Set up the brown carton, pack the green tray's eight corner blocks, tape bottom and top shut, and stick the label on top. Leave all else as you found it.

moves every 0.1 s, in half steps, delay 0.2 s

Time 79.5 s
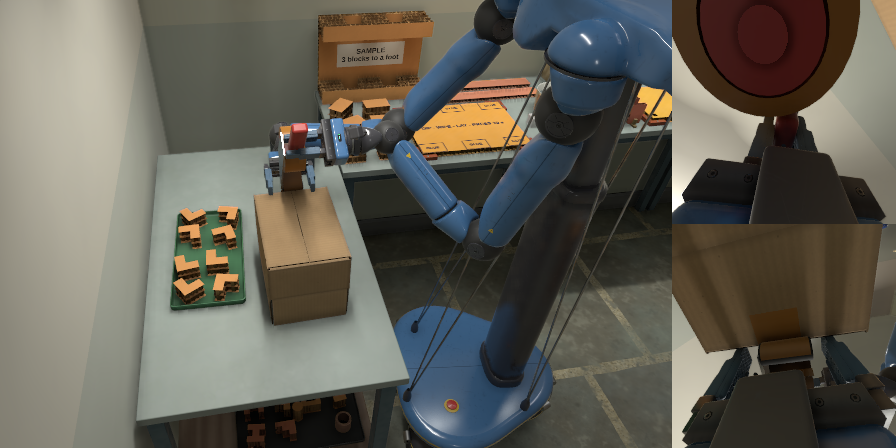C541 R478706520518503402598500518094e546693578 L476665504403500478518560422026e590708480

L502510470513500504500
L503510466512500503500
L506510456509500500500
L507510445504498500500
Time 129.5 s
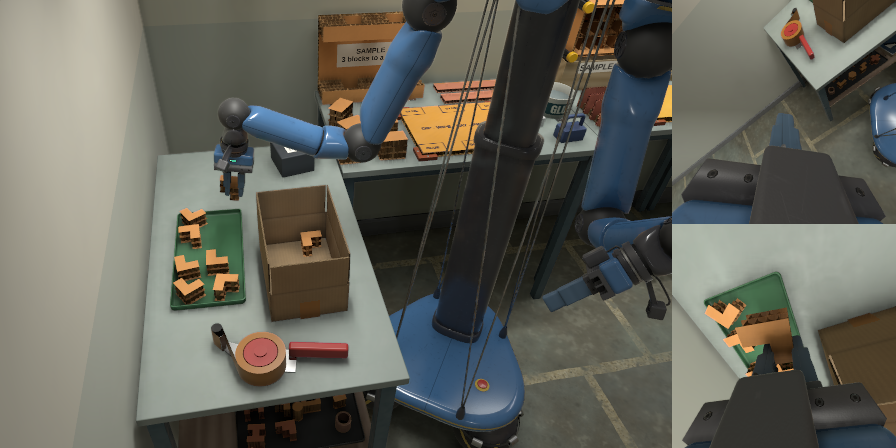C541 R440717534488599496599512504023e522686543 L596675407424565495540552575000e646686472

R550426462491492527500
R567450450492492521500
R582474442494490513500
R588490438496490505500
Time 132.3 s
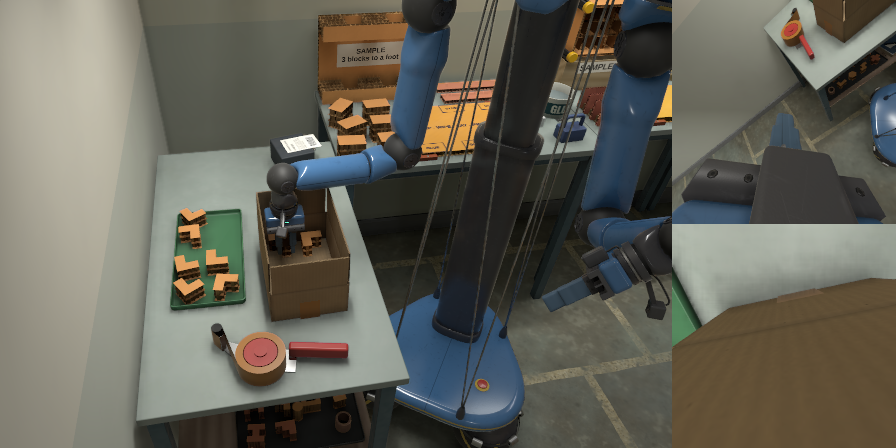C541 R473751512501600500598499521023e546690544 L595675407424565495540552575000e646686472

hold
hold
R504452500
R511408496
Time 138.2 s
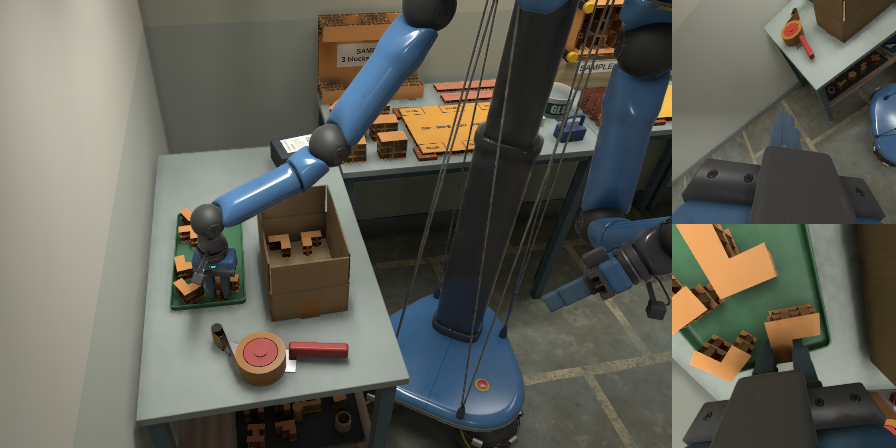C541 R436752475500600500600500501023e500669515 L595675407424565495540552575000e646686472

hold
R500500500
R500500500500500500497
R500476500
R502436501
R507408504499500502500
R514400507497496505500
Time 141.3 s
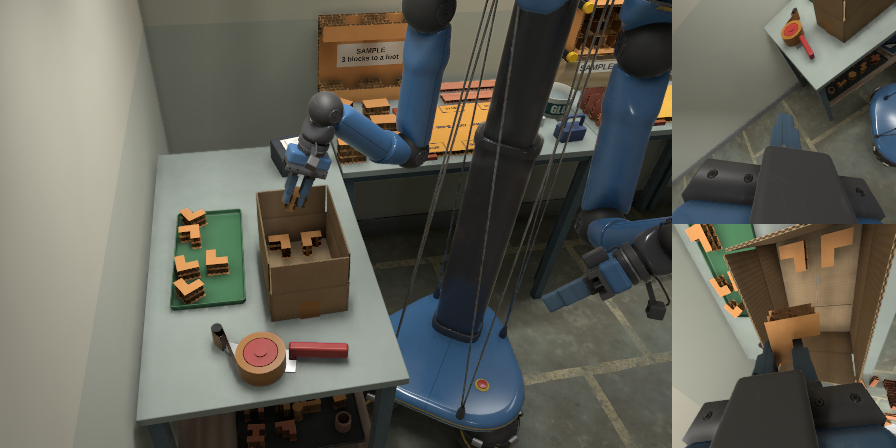C541 R479699498470593479593534517023e551691546 L595675407424565496540552575000e646686472

R507602504518498473500
R509600504518500473500
R513596504516500477500
R535588506512498484500
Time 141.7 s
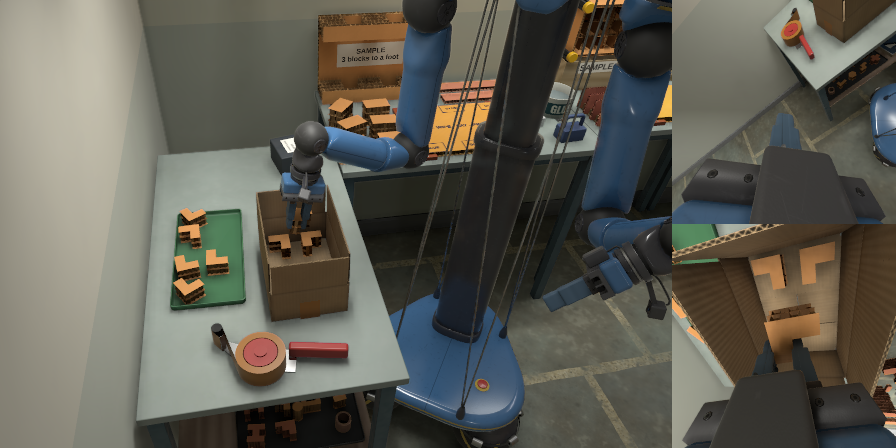C541 R481722499490599492597512521023e549691545 L595675407424565495540552575000e646686472

R551576505506498492500
R540568504
R518562500
R504550500
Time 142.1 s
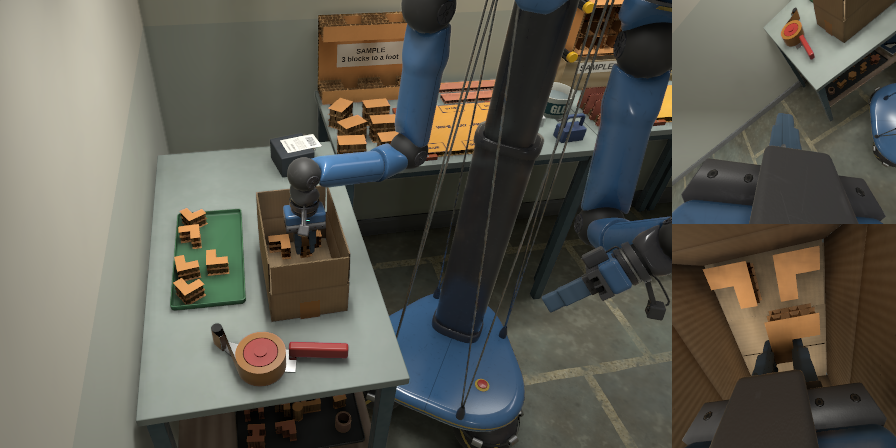C541 R489741500500600500597499522023e553690548 L595675406424565496540552575000e646686472

R500538500500500500511
R498520499
R498504499
hold
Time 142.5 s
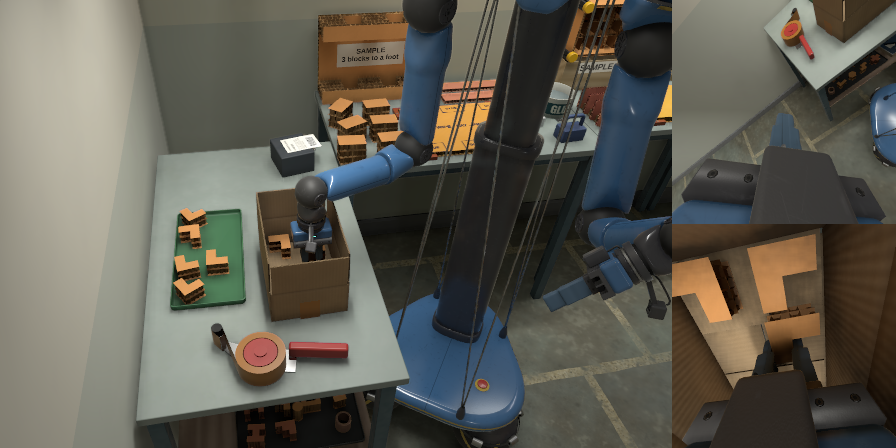C541 R490751500501600500597499522023e553690548 L595675407424565495540552575000e646686472

hold
hold
hold
hold
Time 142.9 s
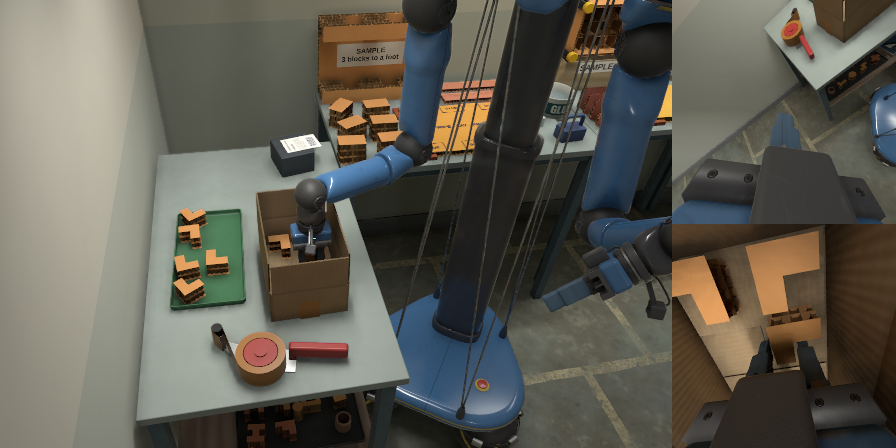C541 R490751500500600500597500522034e553690548 L595675407424565495540552575000e646686472

R497456501
R491412500
R470406498
R450414498499500502500
R460412496494500508500
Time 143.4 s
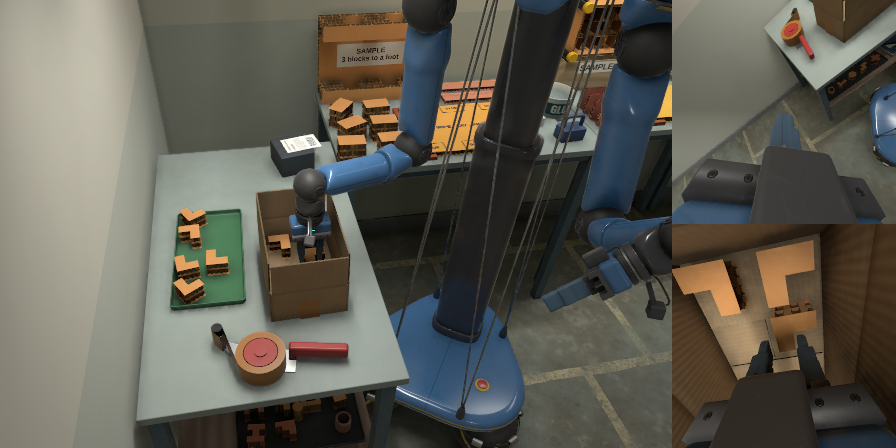C541 R488739499500600500597500522034e551691546 L595675407424565495540552575000e646686472

R480406495488500516500
R493402496484500523500
R490404497481500529511
R469414496484500528500
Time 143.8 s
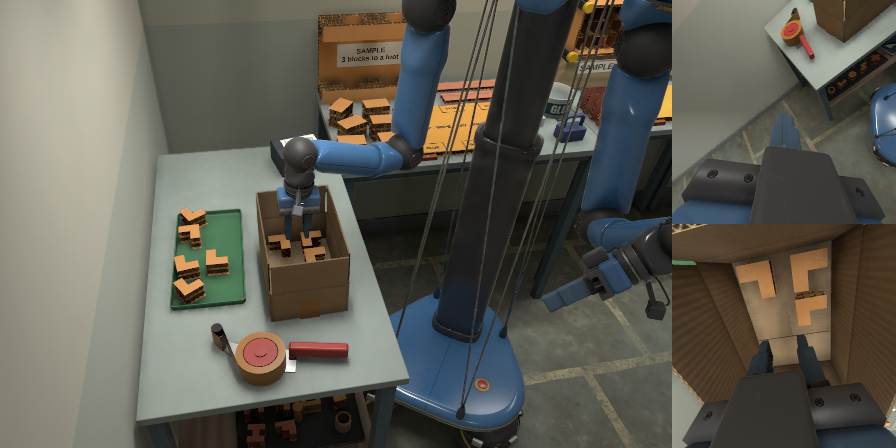C541 R481719498491599493597510522034e548691544 L595675406424565496540552575000e646686472

R442428496489500523500
R417450497495498515500
R402472499
R399498506504498495500
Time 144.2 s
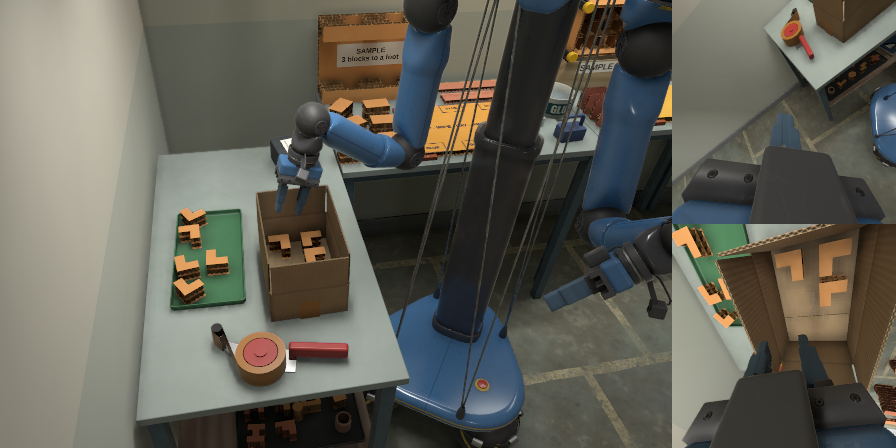C541 R472701498472595483593531520045e543690541 L596675407424565495540552575000e646686472

R404518515509498491500
R410532520509498491500
R413540527508498493500
R414544534507498495500
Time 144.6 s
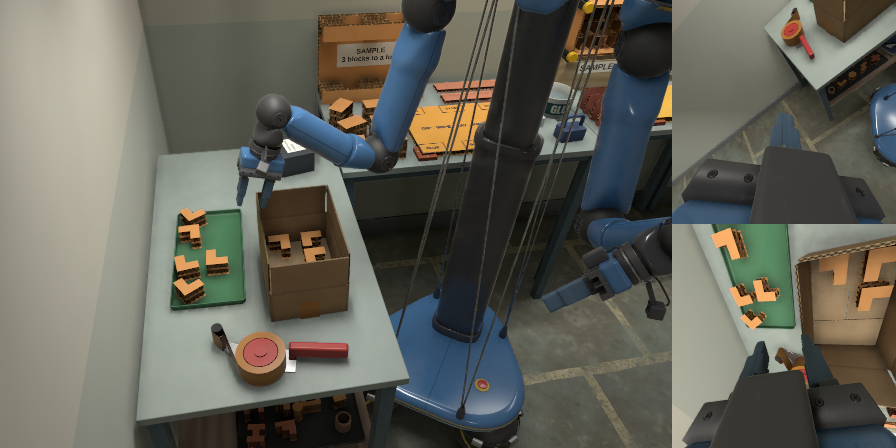C541 R450702500476596486594526523045e525686535 L595675406424565496540552575000e646686472

R416546539506498496500
R423554540505498498500
R431564542503498499500
R443574543503498499500
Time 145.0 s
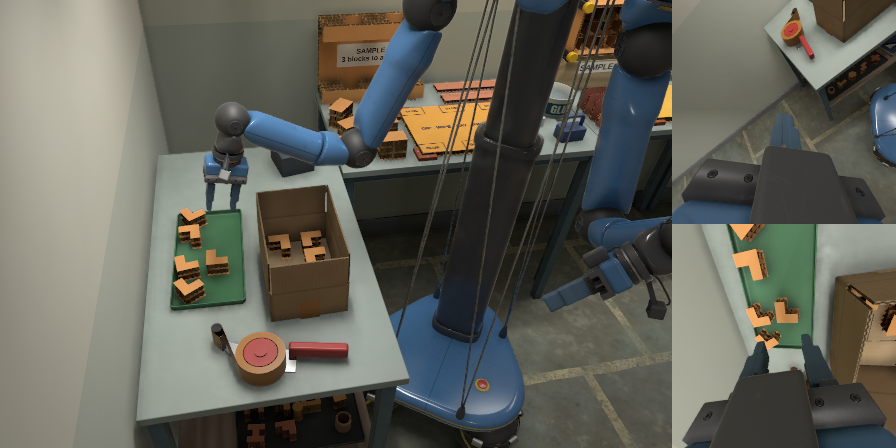C541 R431712507481598491594521526045e513682535 L595675407424565495540552575000e646686472

R452580543505498498500
R456584541505498498500
R459580538504498500500
R477550524
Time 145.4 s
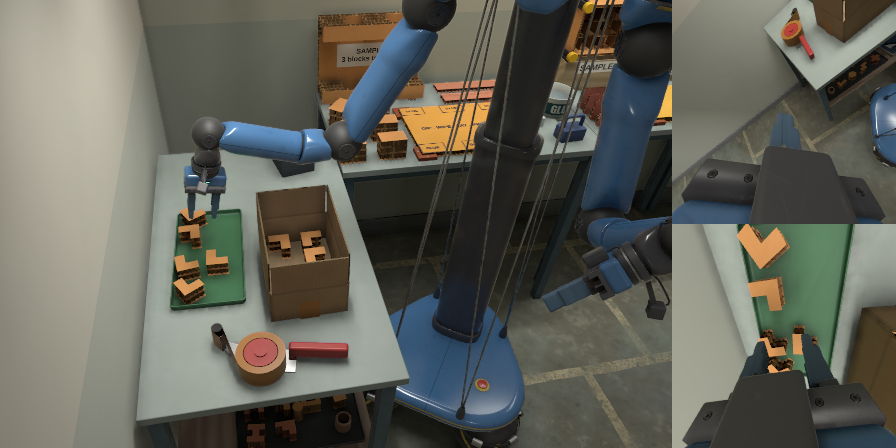C541 R418729517483598493594518528045e505678537 L595675407424565495540552575000e646686472

R494518508502500501500
hold
hold
hold
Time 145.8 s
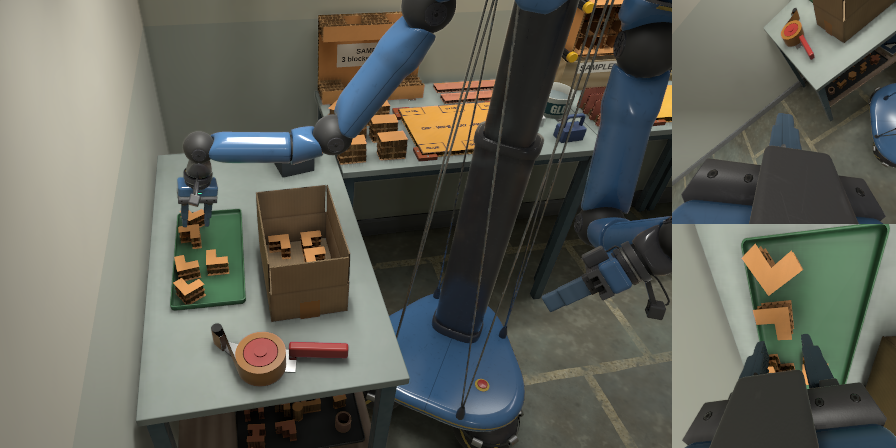C541 R413738521484599495594517529045e502676537 L595675407424565495540552575000e646686472

hold
R497536496500506500500
R493568492500510500500
R492570494
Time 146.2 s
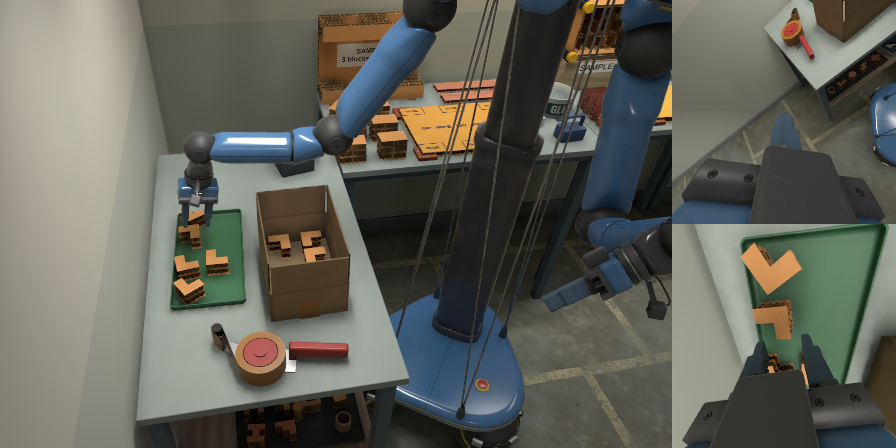C541 R414738521483598495594518528045e502676537 L596675407424565495540552575000e646686472

R490552497500502500500
R496528500
hold
hold
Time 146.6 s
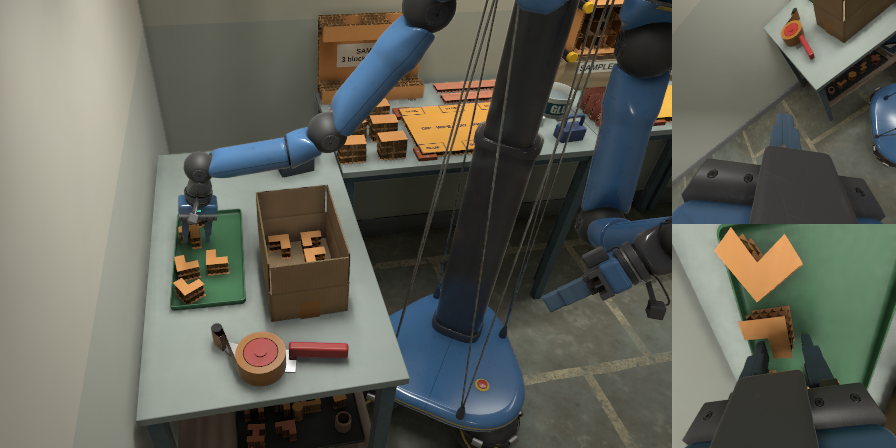C541 R412752519484599496596517524045e497673536 L595675406424565496540552575000e646686472

R502498501500500500497
hold
hold
hold
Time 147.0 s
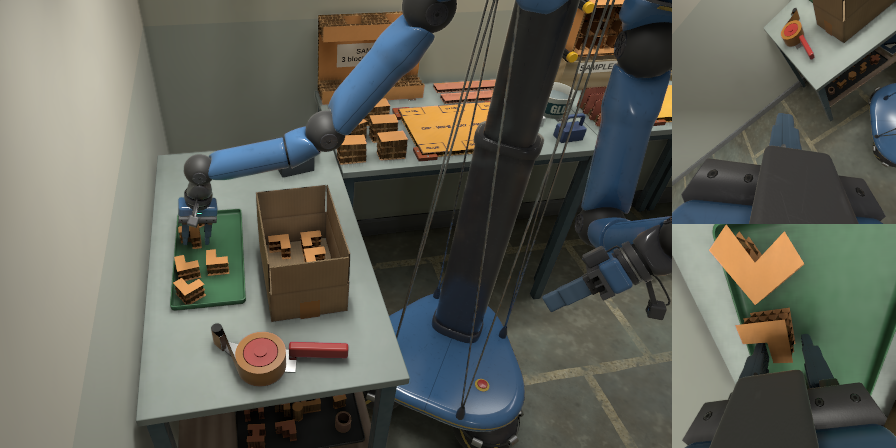C541 R412752520484599496596517524045e497673536 L596675407424565495540552575000e646686472

R500500500500500500497
hold
R500498500500500500497
hold
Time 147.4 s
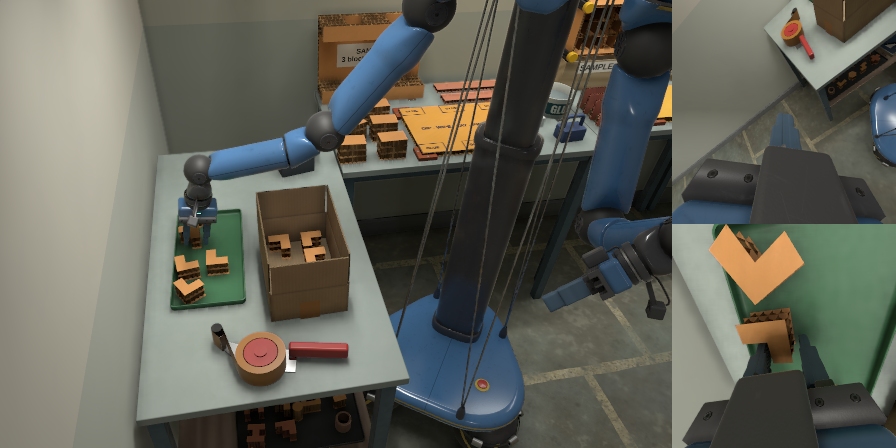C541 R412752520484599496596517524039e497673536 L595675407424565496540552575000e646686472

R500500500500500500497
hold
R500500500500500500497
hold
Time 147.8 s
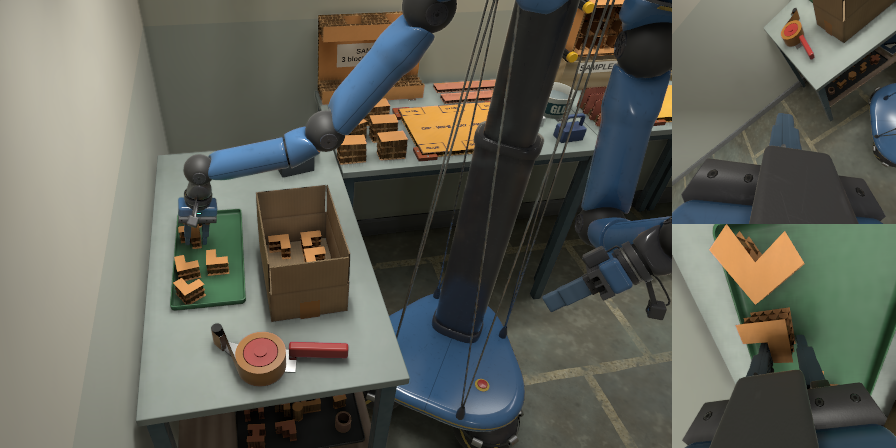C541 R412752520484599496596517524033e497673536 L595675407424565495540552575000e646686472

R500498500500500500497
hold
R500500500500500500497
R502500501
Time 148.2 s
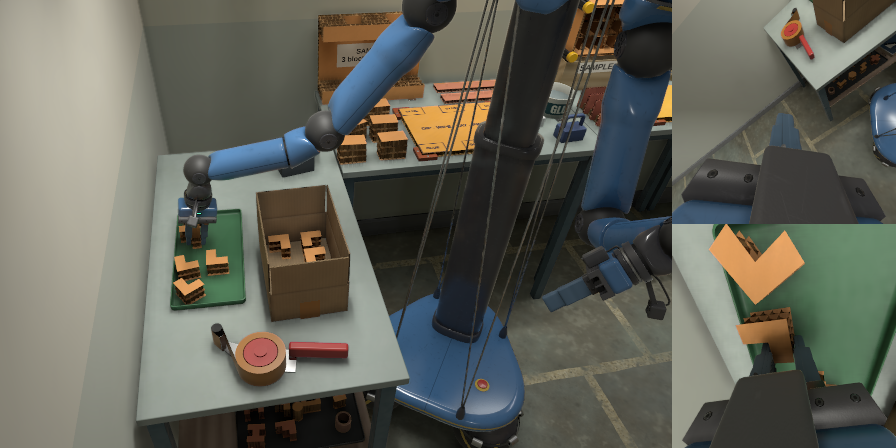C541 R412752519484599496596517524027e497673536 L595675407424565495540552575000e646686472

R502500501500500500497
hold
R500500500500500500497
R500500500500500500497
